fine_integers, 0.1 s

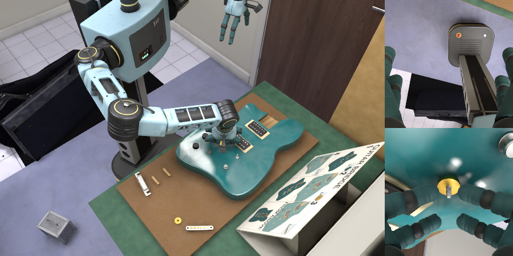R 484 -94 66, -12 22 -97, -89 -46 0, 16, tips 19 -16 109, 19 16 108, -19 16 109, -19 -16 109. L 350 217 300, 0 0 -100, 0 -100 0, 112, tips 19 66 131, 19 -66 131, -19 -66 131, -19 66 131. Base. Camera 765 -709 1016, -34 50 -80, 85 53 -3
48355,-9446,6552,-25532,15610,3285,1617,1858,-1639,10902,1857,1598,10847,-1857,1584,10904,-1857,-1600,10879,35001,21671,29997,31402,16,-23,11170,1856,6611,13104,1857,-6607,13105,-1857,-6607,13105,-1857,6614,13101,0,0,0

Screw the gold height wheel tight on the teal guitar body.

47392,-10347,6540,-29835,6707,3946,1640,1858,-1635,10907,1857,1591,10856,-1857,1603,10919,-1857,-1597,10876,35000,21679,29988,31392,16,-28,11170,1856,6611,13104,1857,-6607,13105,-1857,-6607,13105,-1857,6614,13101,-6,11,0
